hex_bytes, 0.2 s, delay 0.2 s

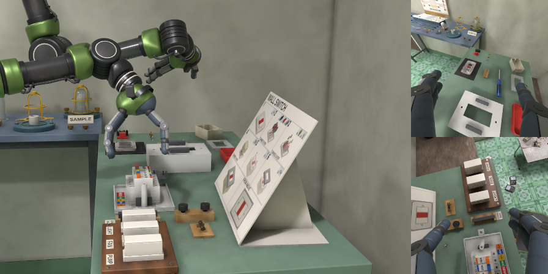R -147 298 1181, 8 88 -48, -100 6 -7, 104, tips 0 -61 145, 12 60 146, -12 60 146. L -99 186 1662, -36 55 75, 90 0 44, 126, tips 0 75 145, 12 -74 147, -12 -74 146. Base. Camera 468, 0 22 98, 100 -2 0

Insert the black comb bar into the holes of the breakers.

74781194E7FC7F17FB2C2800800800800800800800800800800800800800800800000800800800800800800800800800800800800
